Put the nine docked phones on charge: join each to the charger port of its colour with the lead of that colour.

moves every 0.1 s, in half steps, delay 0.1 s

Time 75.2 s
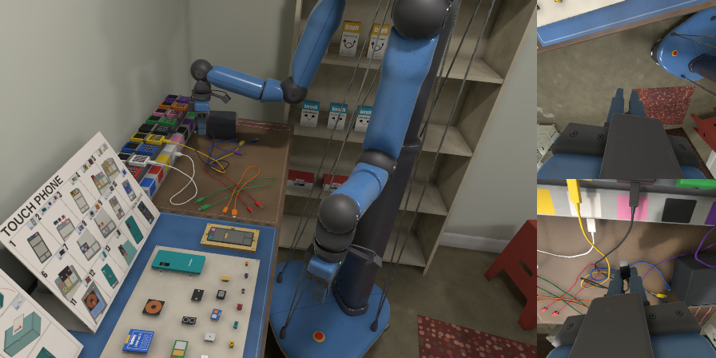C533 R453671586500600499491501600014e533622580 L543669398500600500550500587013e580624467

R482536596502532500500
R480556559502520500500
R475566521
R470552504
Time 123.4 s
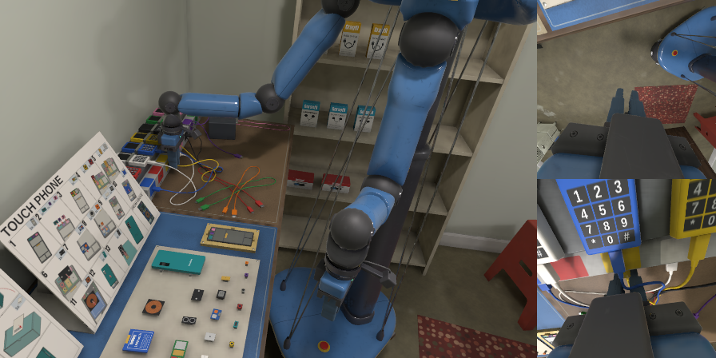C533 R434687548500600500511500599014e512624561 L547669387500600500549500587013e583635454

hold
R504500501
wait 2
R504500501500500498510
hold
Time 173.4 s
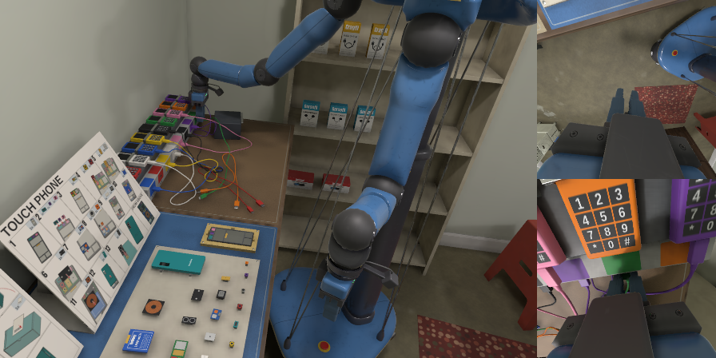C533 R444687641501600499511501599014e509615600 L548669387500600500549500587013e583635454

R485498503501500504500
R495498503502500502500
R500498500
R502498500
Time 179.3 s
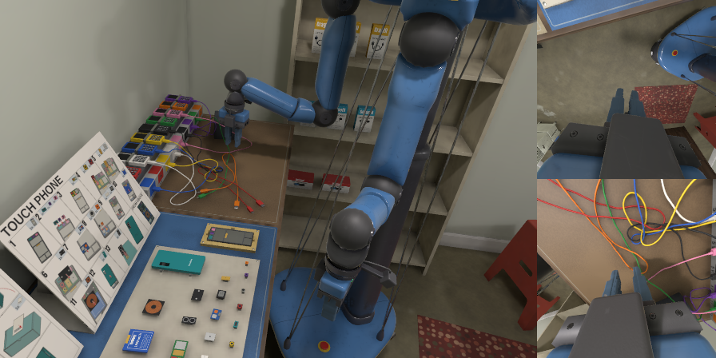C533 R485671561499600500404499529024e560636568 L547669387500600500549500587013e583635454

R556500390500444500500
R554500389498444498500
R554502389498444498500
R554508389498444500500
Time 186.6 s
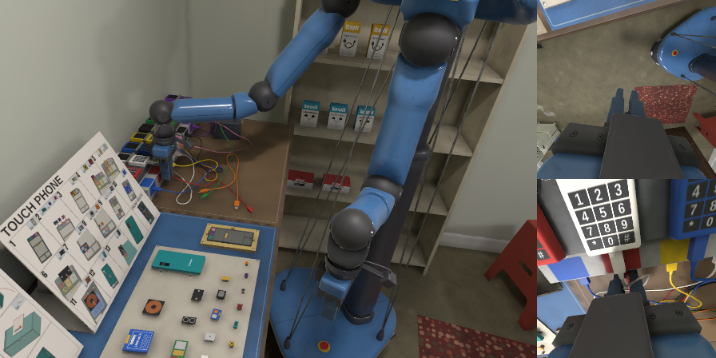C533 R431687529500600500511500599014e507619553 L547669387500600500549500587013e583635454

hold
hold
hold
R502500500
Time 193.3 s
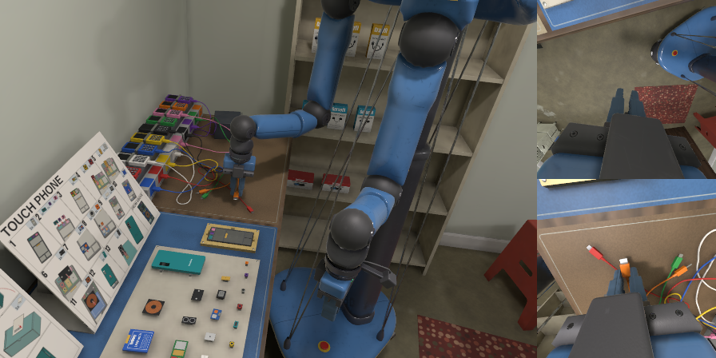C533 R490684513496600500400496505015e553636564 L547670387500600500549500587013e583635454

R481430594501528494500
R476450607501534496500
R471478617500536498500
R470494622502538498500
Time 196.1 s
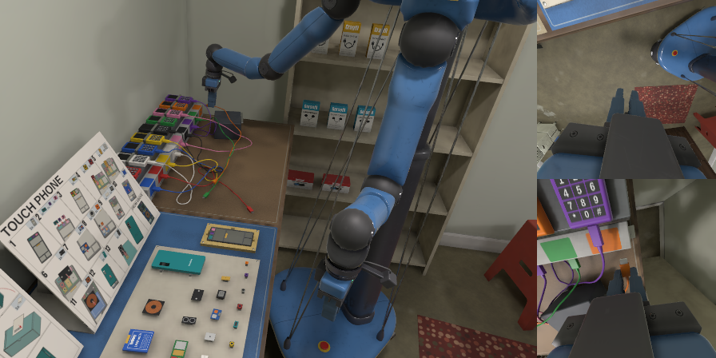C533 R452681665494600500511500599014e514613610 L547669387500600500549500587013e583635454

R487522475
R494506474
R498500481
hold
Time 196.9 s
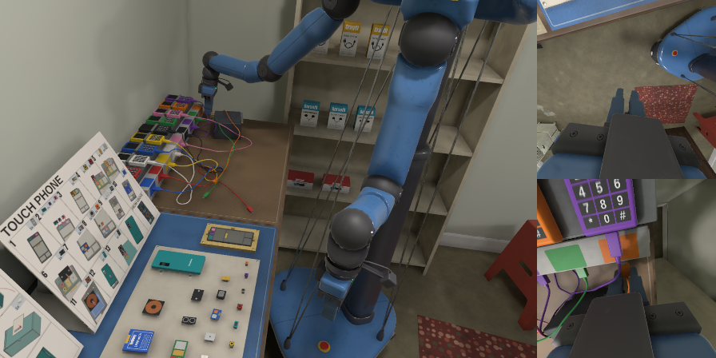C533 R449686659493600500511500599014e513614607 L547669387500600500549500587013e583635454

hold
R500498500
R496500501
R489500502
R485500501
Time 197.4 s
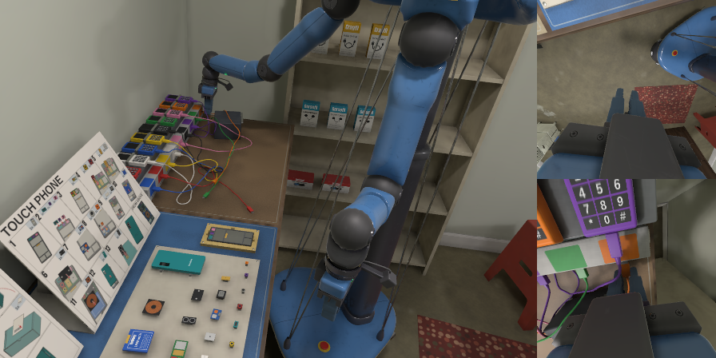C533 R449686659494600500511500599014e512613608 L547669387500600500549500587013e583635454

R483498502
R479498503502500502500
R472500506503500507500
R466500507
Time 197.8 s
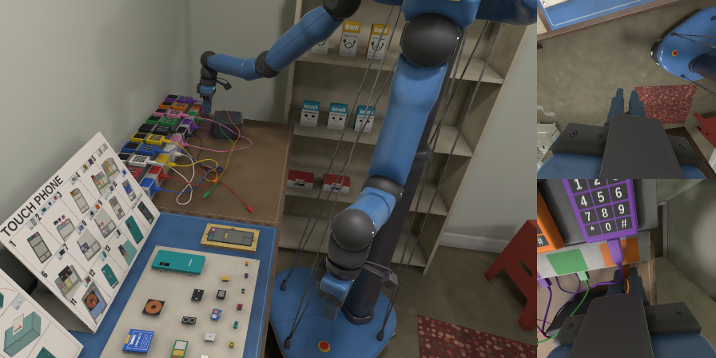C533 R448686659495600500511500599014e510610609 L548669387500600500549500587013e583635454

R463500508
R461500508502500509500
R476500505
R485500503501500506500
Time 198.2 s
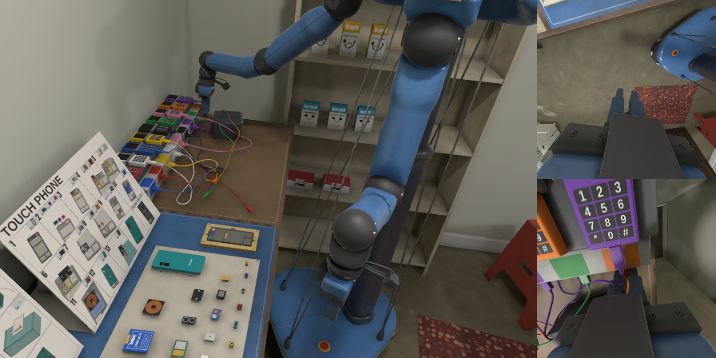C533 R446686660495600500512500599015e508609610 L548669387500600500549500587013e583635454

R495500503502500502500
R500500502
R502500500
hold
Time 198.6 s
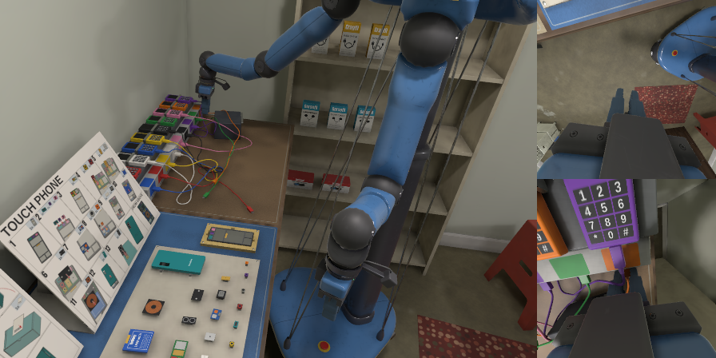C533 R446686660494600501511500599014e510611609 L547669387500600500549500587013e583635454

hold
hold
hold
hold
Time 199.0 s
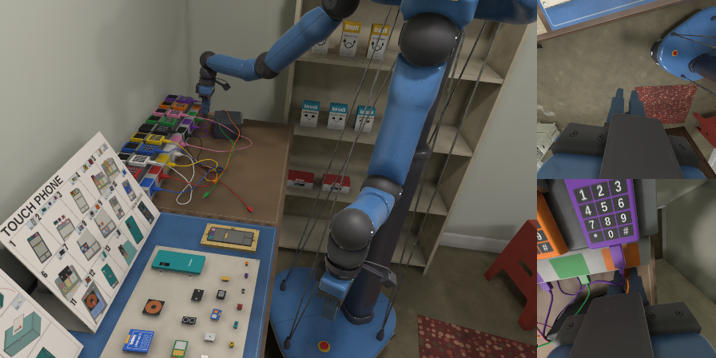C533 R446686660493600501511500599014e510611608 L547669387500600500549500587013e583635454

R504500501
hold
hold
R506500501500500498510
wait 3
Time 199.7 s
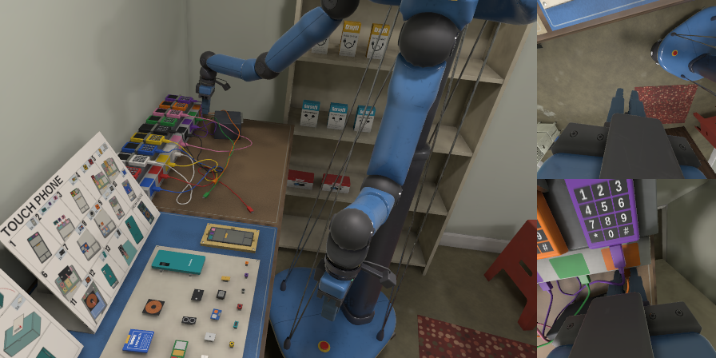C533 R447686660493600501511500599018e511612608 L547669387500600500549500587013e583635454

R500498500
hold
R509494498500500500496
R528484496
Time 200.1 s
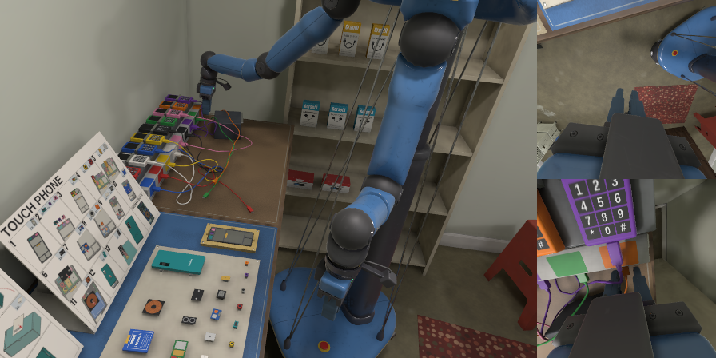C533 R447686660494600501511500599024e511612608 L547669387500600500549500587013e583635454

R543464493498500498500
R547436492497498493500
R539432466498490489500
R524452419500476492500
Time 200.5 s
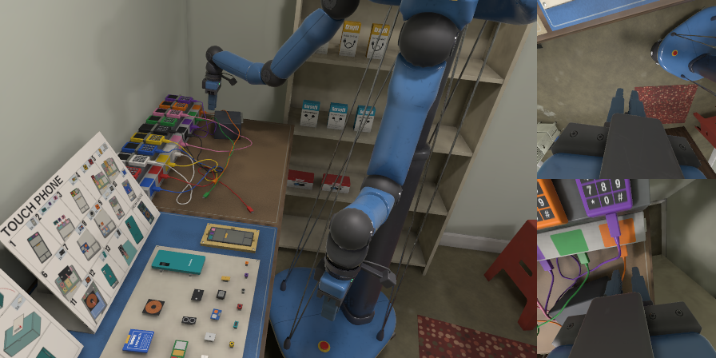C533 R455678659496600500511500599020e517618605 L547669387500600500549500587013e583635454

R515476387499466494500
R512492376501462496500
R513500372500462498500
R515500372498462500500
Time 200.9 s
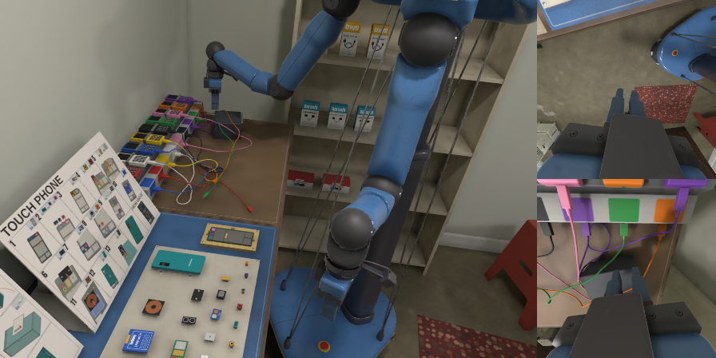C533 R459671637500600501488499599020e524626592 L547669387500600500549500587013e583635454

R514500374498460500500
R512502374498460500500
R512502376498462500500
R512502374498462500500
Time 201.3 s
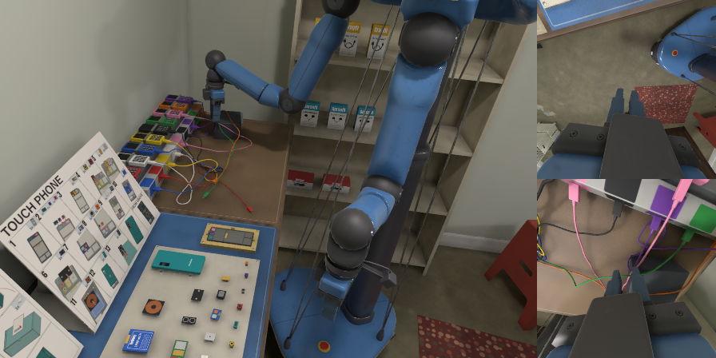C533 R462671609500600501460499591020e534632578 L547669387500600500549500587013e583635454

R512502374498462500500
R512500374498460500500
R512500374498460500500
R512502374498462500500
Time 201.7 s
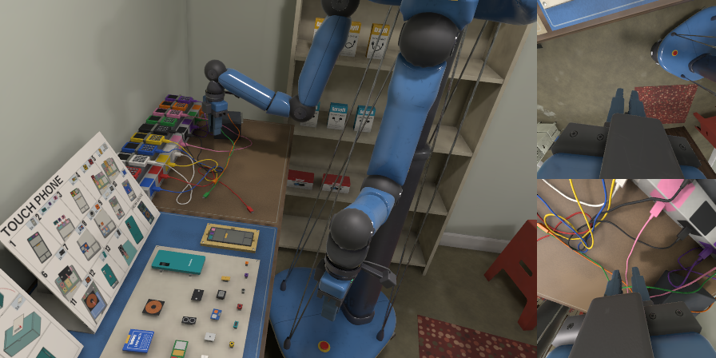C533 R465671581500600500435499576020e541634571 L547669387500600500549500587013e583635454

R513504372500462500500
R514508374500462500500
R512520384498464500500
R508540399498468500500
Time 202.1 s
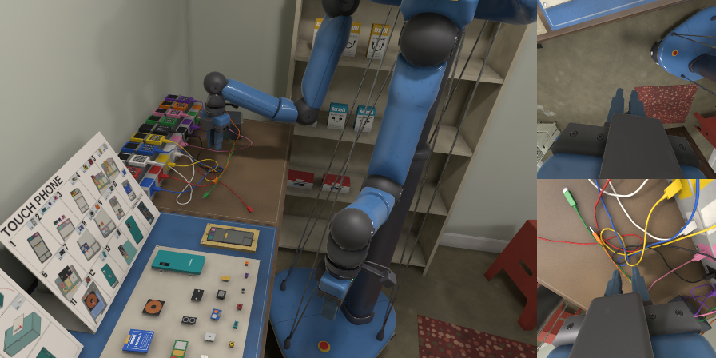C533 R468672554500600501416499554020e544635566 L547669387500600500549500587013e583635454

R507546424498476500500
R504536454498486500500
R501524476498492500500
R501512488
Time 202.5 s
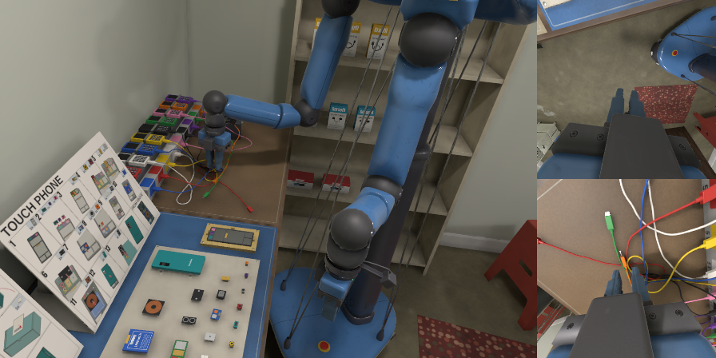C533 R470680537500600501407500538020e544635563 L547669387500600500549500587013e583635454

R501504494
hold
hold
hold
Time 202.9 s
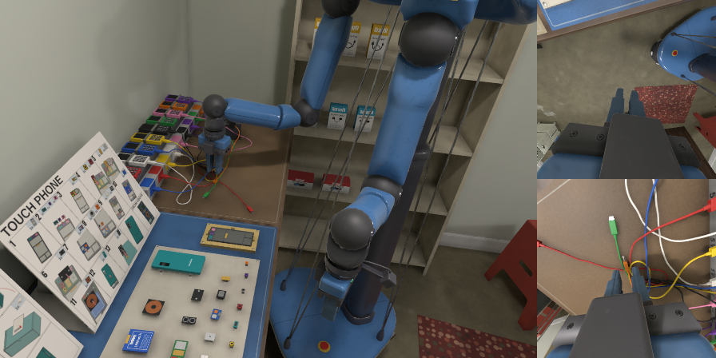C533 R470682535500600500407500536020e544635563 L547669387500600500549500587013e583635454

hold
hold
R498500500
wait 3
R503514507500494500492
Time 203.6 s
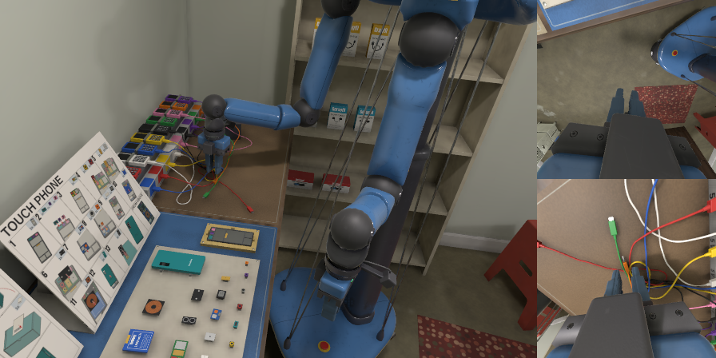C533 R470682535500600500407500537020e544635563 L547669387500600500549500587013e583635454

R506530512500490500500
R507542514500490502500
R506544512500490502500
R503534507
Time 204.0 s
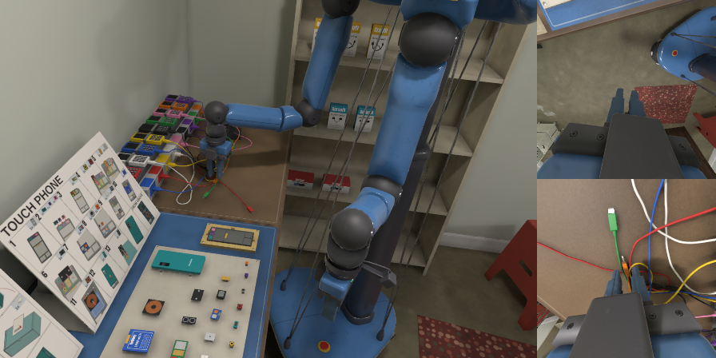C533 R471689538500600500405500530017e546635564 L547669387500600500549500587013e583635454

R502520502500498500500
R500508500
hold
R500500500
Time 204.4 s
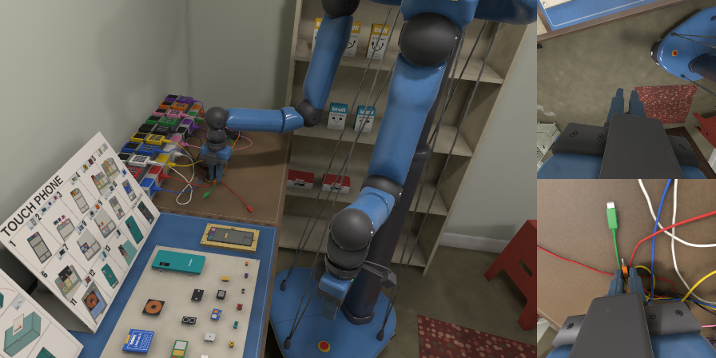C533 R471693538500600500404500528012e547635564 L547669387500600500549500587013e583635454

R500500500500500500487
hold
hold
hold
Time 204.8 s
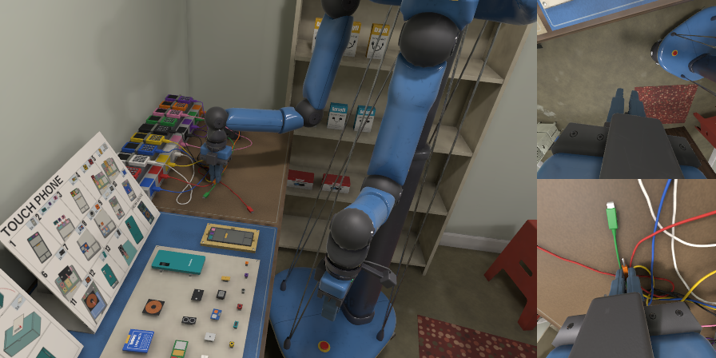C533 R471693538500600500404500528007e547635564 L547669387500600500549500587013e583635454

hold
hold
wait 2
R504480501
R512460501
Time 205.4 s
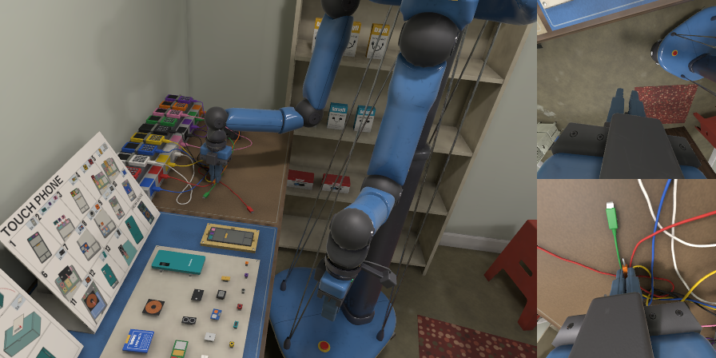C533 R471692538500600500404500528006e547635564 L547669387500600500549500587013e583635454

R536458502500504500500
R559464503500506500500
R555478502
R538492505500502498500
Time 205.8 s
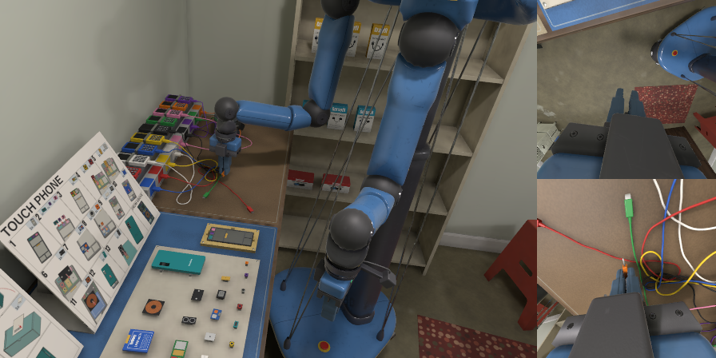C533 R480684539499600500405499531006e553636567 L547669387500600500549500587013e583635454

R531500509500506498500
R528498521500512500500
R520490548500526500500
R509482576500540500500
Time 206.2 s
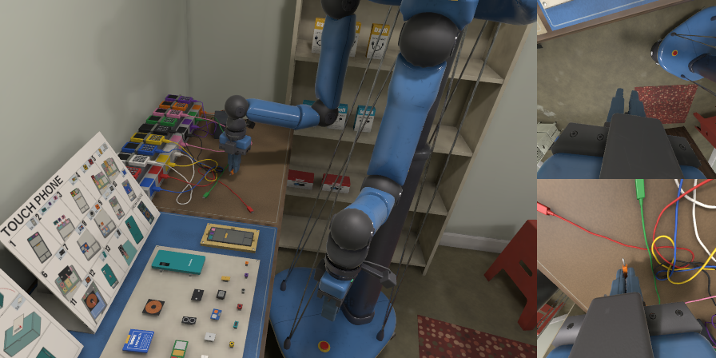C533 R487683542500600500407500538006e560636569 L547670387500600500549500587013e583635454

R500476592500546500500
R494472599500550500500
R489472602502550500500
R487474604502550498500
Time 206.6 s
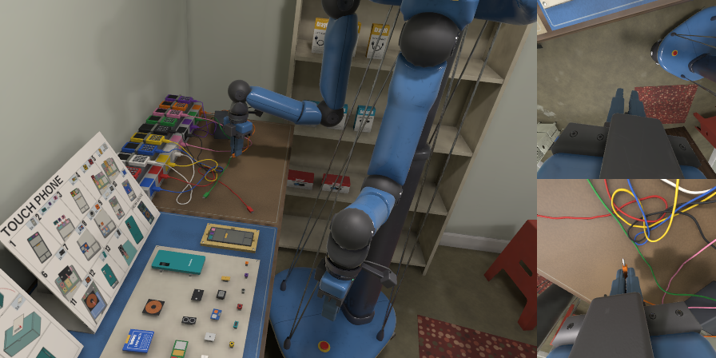C533 R487677563500600499427500568006e565636569 L547669387500600500549500587013e583635454

R481474602502550498500
R475478601502546500500
R465484599502540500500
R454490596502534498500
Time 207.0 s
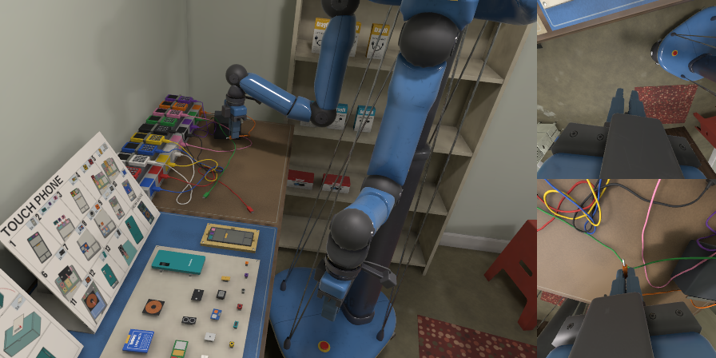C533 R482672585499600499456500590006e559636568 L547669387500600500549500587013e583635454

R444496592500528498500
R439498589500526500500
R437498588502526500500
R439498589502524500500
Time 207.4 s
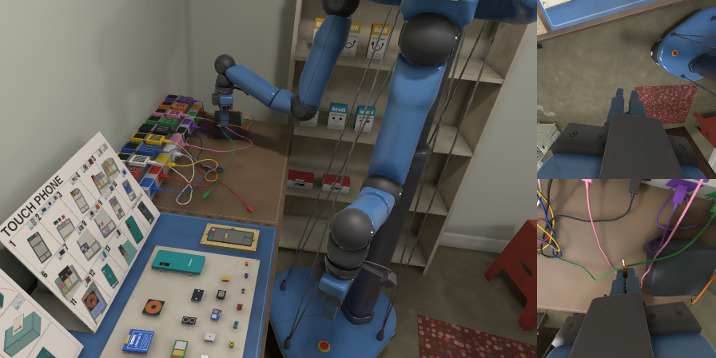C533 R470672605500600499477501597006e543634574 L547669387500600500549500587013e583635454

R439498589502524500500
R439498587502524500500
R439498587502524502500
R437500586502524502500
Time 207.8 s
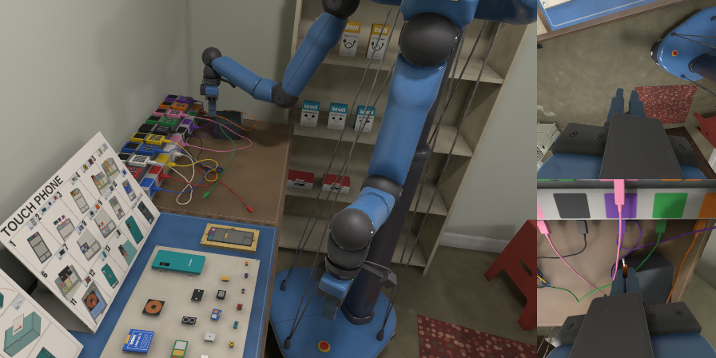C533 R457672625501600500496500600006e527629585 L547669387500600500549500587013e583635454

R438502576500520500500
R439506562500516500500
R448508538502510502500
R462508516502504502500
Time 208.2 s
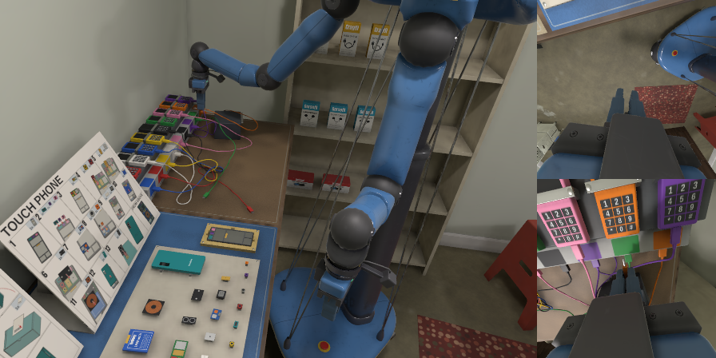C533 R443673641501600499510501599006e512618597 L547669387500600500549500587013e583635454

R479506503
R490500500
hold
R500500500
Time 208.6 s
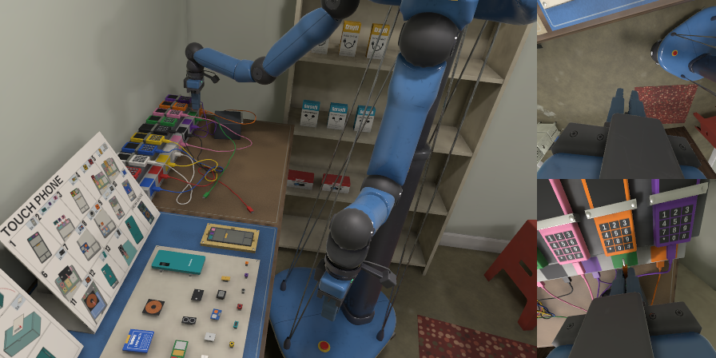C533 R439674642500600500511500599006e507614600 L547669387500600500549500587013e583635454

hold
hold
hold
R494498501
R488498499
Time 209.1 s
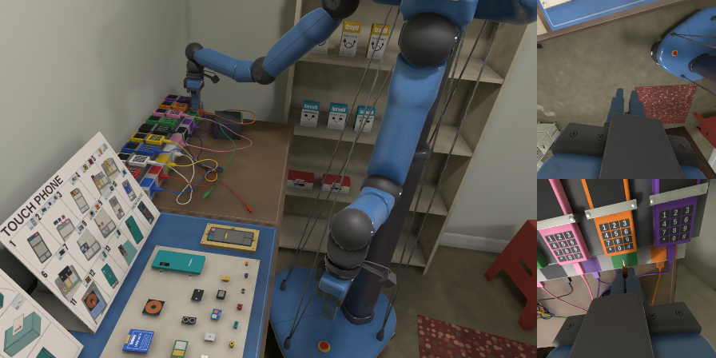C533 R439674642500600500511500599006e507614600 L547669387500600500549500587013e583635454

R487498501
R487500501
R481500502
R477500503
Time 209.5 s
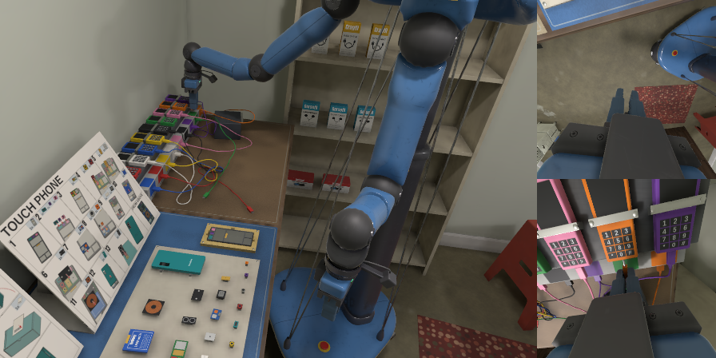C533 R436674642500600500511500599006e505611601 L547669387500600500549500587013e583635454

R477500503
R477500503501500504500
R474500504
R476500505
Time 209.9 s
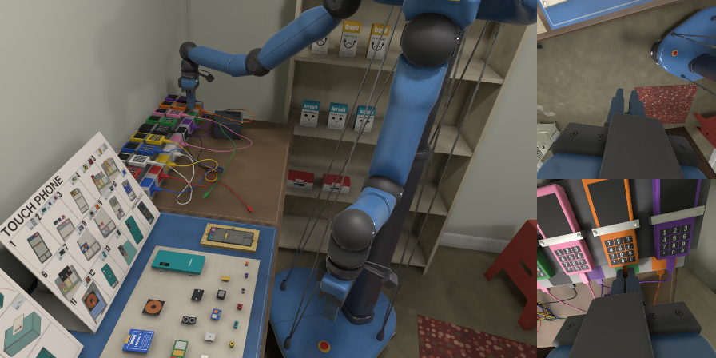C533 R434674642501600499511500599006e501607602 L548669387500600500549500587013e583635454

hold
hold
R487500503
R495500503502500502500
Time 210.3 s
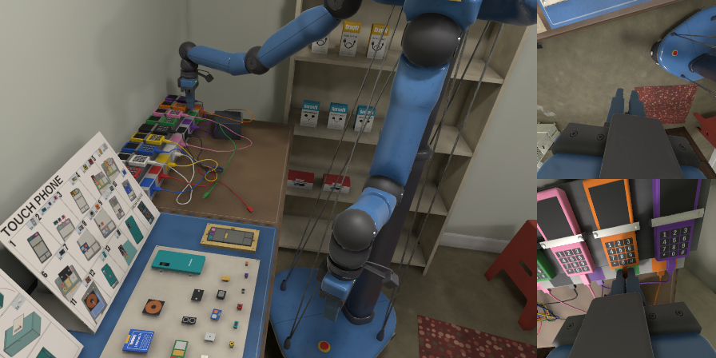C533 R433674642501600499511501599006e500606603 L548669387500600500549500587013e583635454

R500500500
R502500500
hold
hold
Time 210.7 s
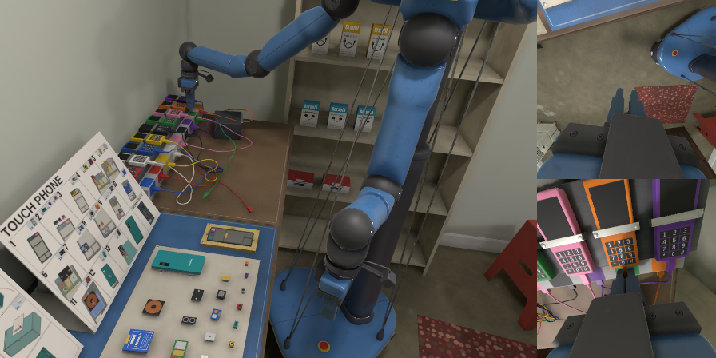C533 R433674642500600500511500599006e502609602 L547669387500600500549500587013e583635454

R500500500500500500514
hold
hold
hold
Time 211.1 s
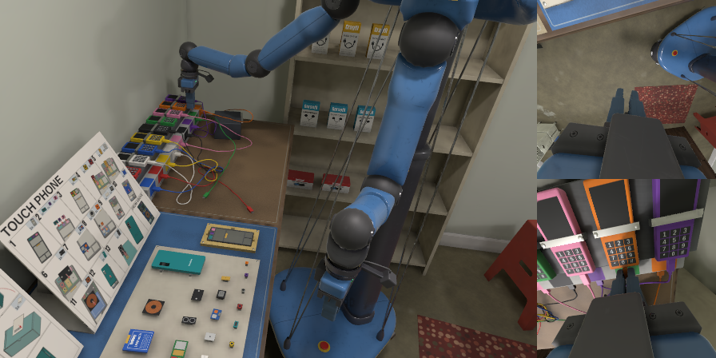C533 R433674642500600500511500599006e502608602 L547669387500600500549500587013e583635454

hold
hold
R502496498
R512482494
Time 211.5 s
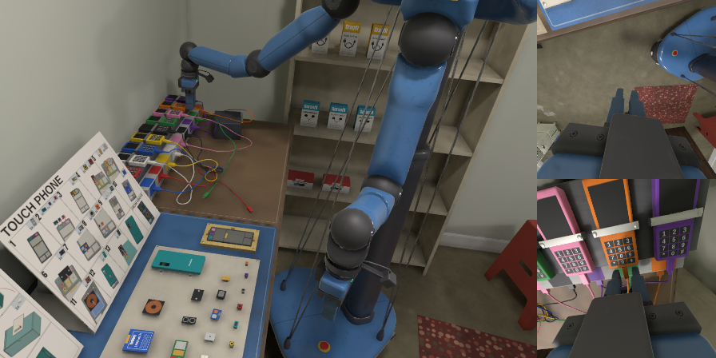C533 R434674642500600500511500599020e502608602 L547669387500600500549500587013e583635454

R522472486500496500500
R525478454500486500500
R525488417500476500500
R526496393500470500500
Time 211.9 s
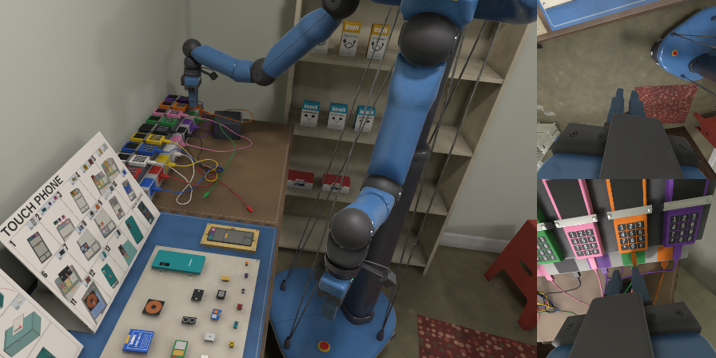C533 R438669635500600500504500600020e507614598 L547669387500600500549500587013e583635454

R526502385500466500500
R527504383500464498500
R527504381500464498500
R525502381498466500500
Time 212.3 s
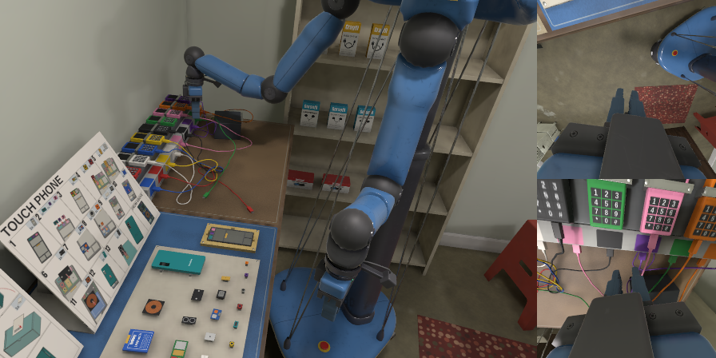C533 R444669610500600501478499598020e517624584 L547669387500600500549500587013e583635454

R527502383498466500500
R527504383498464500500
R527504381498464500500
R525502381500466500500
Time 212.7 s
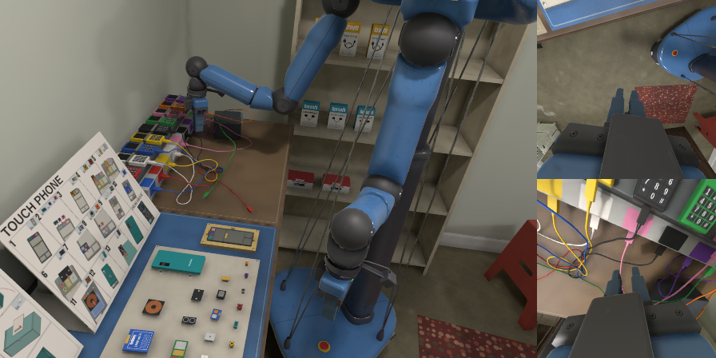C533 R450670583500600500453500588020e526630574 L547669387500600500549500587013e583635454

R525502383500466500500
R525502383498466500500
R525502383498464500500
R527504383498464500500
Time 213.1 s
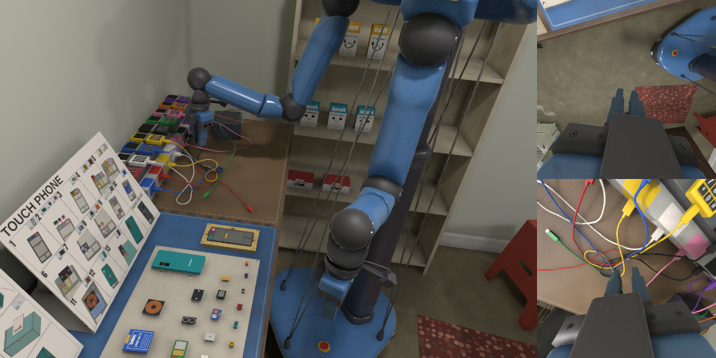C533 R455670557499600501431499573020e532632566 L547669387500600500549500587013e583635454

R527504383498466500500
R525508383498466500500
R524516386500466500500
R520532402500470500500
